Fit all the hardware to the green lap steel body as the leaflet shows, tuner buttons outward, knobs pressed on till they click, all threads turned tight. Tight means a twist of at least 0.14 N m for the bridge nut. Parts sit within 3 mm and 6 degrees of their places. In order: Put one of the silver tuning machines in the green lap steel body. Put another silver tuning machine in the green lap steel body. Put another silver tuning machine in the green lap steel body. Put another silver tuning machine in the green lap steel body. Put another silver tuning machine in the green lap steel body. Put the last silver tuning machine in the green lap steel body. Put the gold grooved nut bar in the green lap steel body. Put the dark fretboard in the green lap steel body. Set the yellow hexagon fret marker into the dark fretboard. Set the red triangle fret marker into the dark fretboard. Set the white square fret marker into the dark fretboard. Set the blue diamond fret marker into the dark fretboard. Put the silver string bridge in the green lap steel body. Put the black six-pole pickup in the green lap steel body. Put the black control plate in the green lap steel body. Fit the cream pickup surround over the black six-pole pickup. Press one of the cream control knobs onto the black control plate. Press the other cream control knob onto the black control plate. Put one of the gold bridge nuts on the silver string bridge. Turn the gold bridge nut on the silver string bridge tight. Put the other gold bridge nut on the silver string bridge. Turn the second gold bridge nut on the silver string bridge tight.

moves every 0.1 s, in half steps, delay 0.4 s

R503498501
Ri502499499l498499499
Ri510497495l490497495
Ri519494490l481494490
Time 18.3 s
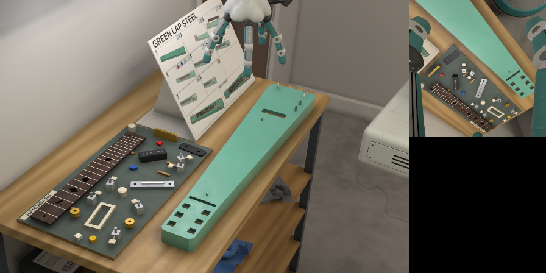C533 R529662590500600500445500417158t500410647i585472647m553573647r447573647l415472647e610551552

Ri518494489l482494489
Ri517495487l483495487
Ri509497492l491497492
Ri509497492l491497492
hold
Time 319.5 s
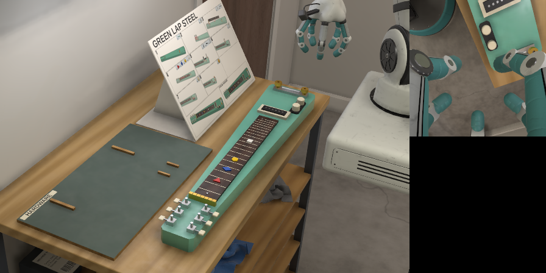C533 R588687653500600501524499597070t500457647i541487647m525535647r475534646l459487646e602556578

hold
hold
hold
hold
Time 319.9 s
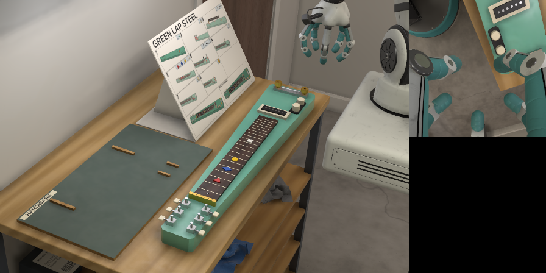C533 R589687649500600500524500597070t500457647i541487647m525535647r475534646l459487646e603555575

hold
hold
hold
hold
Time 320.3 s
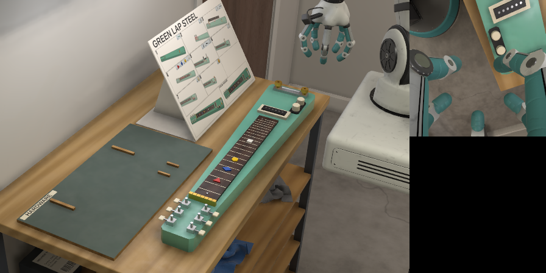C533 R589687649500600500524500597070t500457647i541487647m525535647r475534646l459487646e603555575

hold
hold
hold
hold
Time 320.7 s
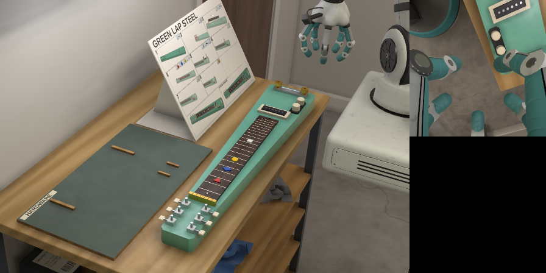C533 R589687649500600500524500597070t500457647i541487647m525535647r475534646l459487646e603555575

done
